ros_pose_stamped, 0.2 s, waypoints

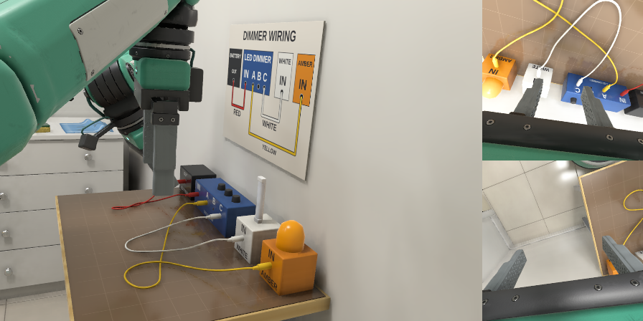R 449 -336 288, 0 0 -100, 0 100 0, 110. L 504 -4 171, 49 10 -87, -23 97 -1, 55. Base. Camera 396 -806 424, 30 92 -25, 95 -29 8
right_pose: {position: {x: 0.4494, y: -0.3365, z: 0.2880}, orientation: {x: 0.000, y: -1.000, z: -0.001, w: 0.001}}
right_gripper: {position: 0.1100}
left_pose: {position: {x: 0.5042, y: -0.0038, z: 0.1706}, orientation: {x: -0.114, y: 0.959, z: 0.023, w: 0.257}}
left_gripper: {position: 0.0555}
base: {forward: 0.0000, left: 0.0000, turn_left: 0.000}

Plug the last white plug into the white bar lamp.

right_pose: {position: {x: 0.4493, y: -0.3366, z: 0.2880}, orientation: {x: 0.000, y: -1.000, z: 0.000, w: 0.001}}
left_pose: {position: {x: 0.4713, y: 0.0053, z: 0.1922}, orientation: {x: -0.127, y: 0.953, z: 0.034, w: 0.275}}
base: {forward: -0.0001, left: 0.0000, turn_left: 0.000}
